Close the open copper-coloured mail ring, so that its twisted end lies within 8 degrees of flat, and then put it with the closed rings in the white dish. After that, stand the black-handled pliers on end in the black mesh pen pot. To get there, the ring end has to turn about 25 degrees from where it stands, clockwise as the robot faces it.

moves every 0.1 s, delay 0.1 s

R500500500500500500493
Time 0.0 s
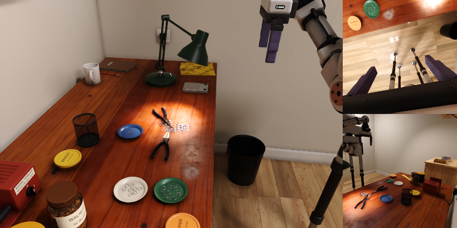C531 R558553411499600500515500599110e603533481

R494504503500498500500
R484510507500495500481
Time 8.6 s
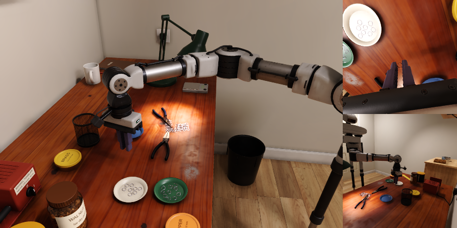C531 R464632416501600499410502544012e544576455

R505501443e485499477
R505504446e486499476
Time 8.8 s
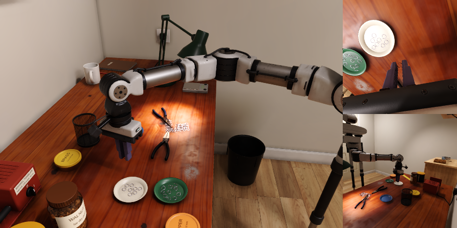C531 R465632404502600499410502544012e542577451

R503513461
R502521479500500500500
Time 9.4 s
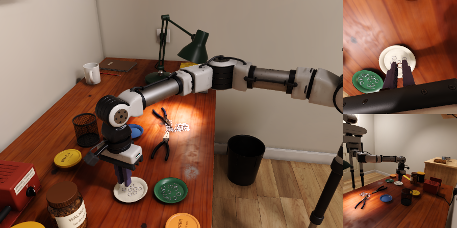C531 R467638387502600499410502544012e537579443

R500500500
R500502500
R500512499
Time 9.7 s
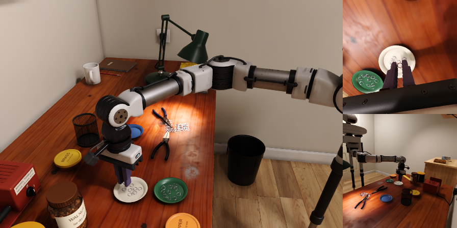C531 R467639387502600499410502544012e537579443

R500522499
R500522499
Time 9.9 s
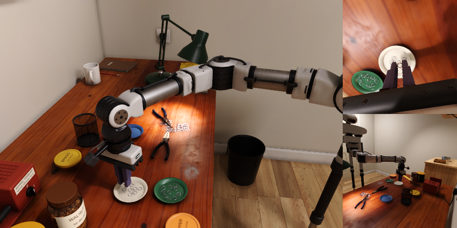C531 R467640387502600499410502544012e537580443

R500515500
R500507500
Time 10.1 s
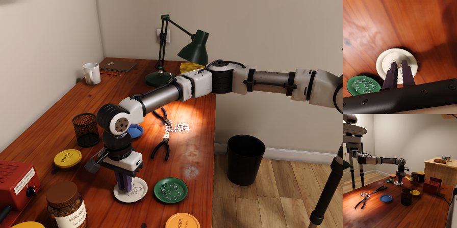C531 R467645387502600499410502544012e537583442

R500503500500500500510
R500501500500500500508
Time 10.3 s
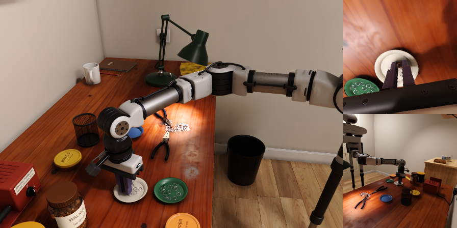C531 R466647387502600499410502544012e537584442

R500500500
hold
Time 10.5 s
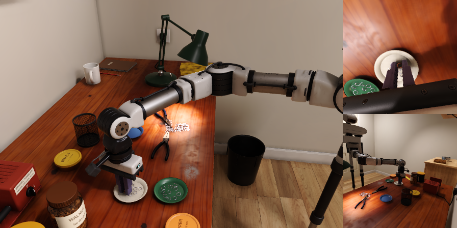C531 R466647387502600499410502544012e537584442

hold
hold
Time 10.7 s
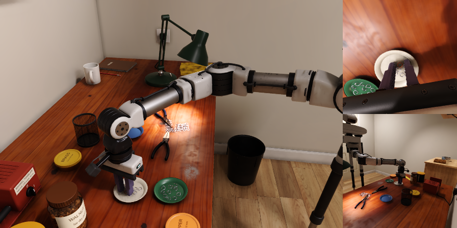C531 R466647387502600499410502544020e537584442

hold
hold
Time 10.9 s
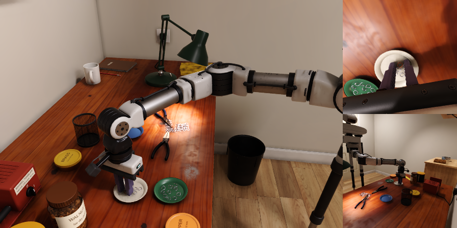C531 R466647387502600499410502544020e537584442

R500487500e500491501
R501474502500499500511e500483503
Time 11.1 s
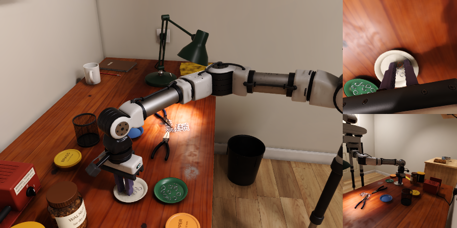C531 R466647387502600499410502544020e537584442

R505463510500498500500
R512465521500496500530
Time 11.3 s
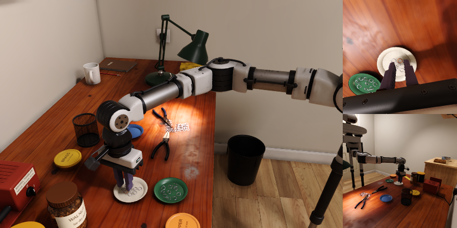C531 R467640388501600499410502544020e537581443

R519474535500493500500
R525486544500491500525e527493542
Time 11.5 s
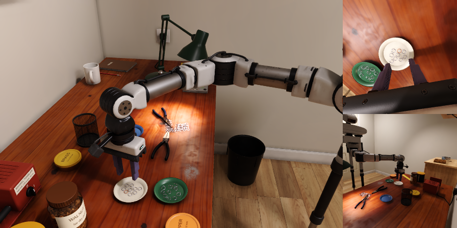C531 R469633392501600500409501541048e539577447

R527496549500491500500e532496543
R528500549500491500513e536498542
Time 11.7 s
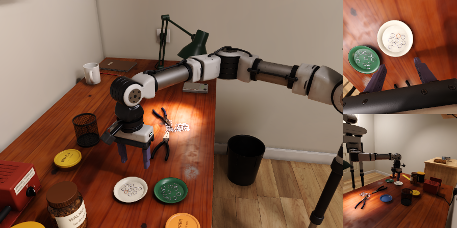C531 R475631402501600500406501535066e544576455

R528504549500491500500e536501539
R527506548500492500506
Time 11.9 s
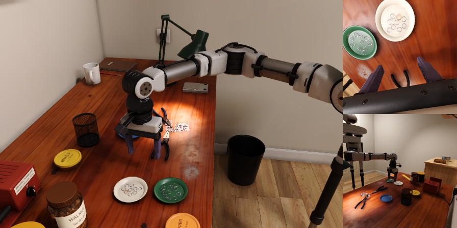C531 R480631412500600500404500529076e551575463

R523507541500493500500
R518506531500495500500
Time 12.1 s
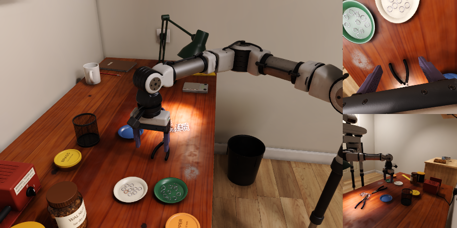C531 R485633421500600500403500524083e559576470

R510504517
R504501507
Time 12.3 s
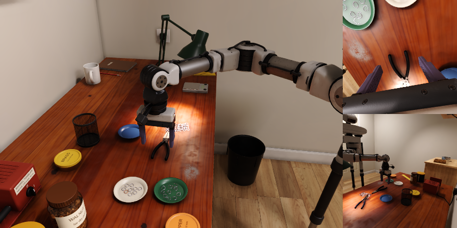C531 R488634427500600500402500520083e564577475

hold
hold
hold
